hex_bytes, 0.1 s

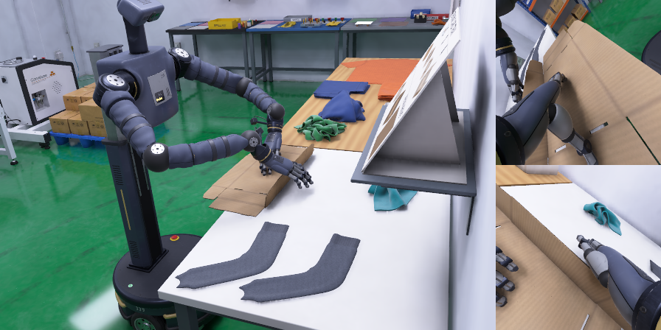R 76 752 1434, 3 98 21, 99 0 -15, 23, tips 58 102 75, 27 137 103, 4 144 111, -16 130 109, -37 106 97. L 42 782 1639, 15 99 -4, 43 -3 90, 96, tips 16 37 105, 15 -137 97, 2 -148 103, -16 -139 104, -39 -123 85. Base. Camera 1575, -3 42 91, 100 8 0

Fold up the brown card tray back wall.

800800800800800800B558008008007FC8127F380181C7E57FD8037F47FD8137EC800800800800800800000800800800800800800800800800800800800800800800800800800
